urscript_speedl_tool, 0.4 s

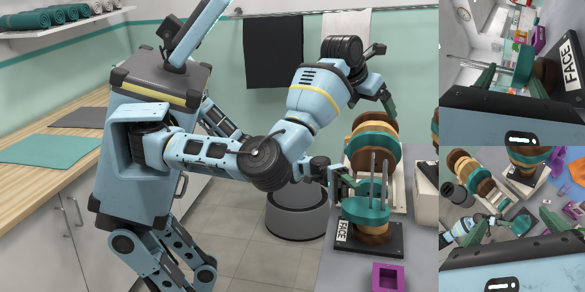R 346 390 994, 46 82 34, 58 1 -82, 110. L 322 665 1015, 26 -4 -97, 2 100 -4, 65. Base. Camera 765, -4 42 91, 99 10 0

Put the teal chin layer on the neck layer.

speedl(in_tool([0.000, 0.000, 0.000, 0.00, 0.00, 0.00]), a=5) # right
rq_move(0) # right
speedl(in_tool([0.000, 0.001, -0.040, 0.00, 0.00, 0.00]), a=5) # left
rq_move(101) # left
set_base([-0.001, 0.002, 0.005])
